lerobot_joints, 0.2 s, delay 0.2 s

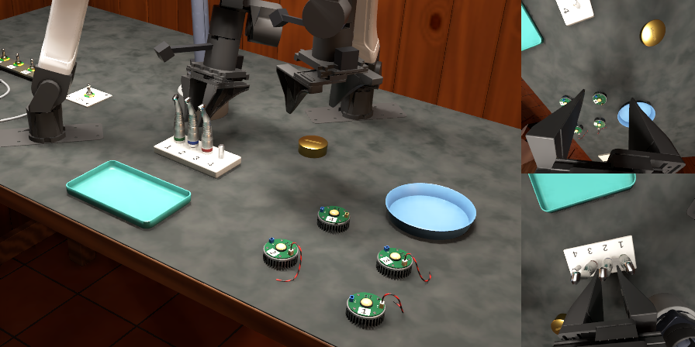R joints 80 17 102 72 102 -49, 174 -45 69, 17 -20 -97, -77 -64 0, 28. L joints 30 16 78 83 90 43, 326 114 156, 5 -3 -100, -23 97 -4, 75. Camera 1350 -233 644, -84 22 -50, 23 97 4
{"right_j1.pos": 79.7, "right_j2.pos": 16.5, "right_j3.pos": 101.7, "right_j4.pos": 71.6, "right_j5.pos": 101.6, "right_j6.pos": -48.8, "right_grip.pos": 37, "left_j1.pos": 29.7, "left_j2.pos": 16.2, "left_j3.pos": 77.8, "left_j4.pos": 83.0, "left_j5.pos": 90.1, "left_j6.pos": 43.0, "left_grip.pos": 100}

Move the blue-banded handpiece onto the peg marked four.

{"right_j1.pos": 79.5, "right_j2.pos": 16.4, "right_j3.pos": 102.3, "right_j4.pos": 71.1, "right_j5.pos": 101.7, "right_j6.pos": -49.1, "right_grip.pos": 29, "left_j1.pos": 29.7, "left_j2.pos": 16.2, "left_j3.pos": 77.8, "left_j4.pos": 83.0, "left_j5.pos": 90.1, "left_j6.pos": 43.0, "left_grip.pos": 100}
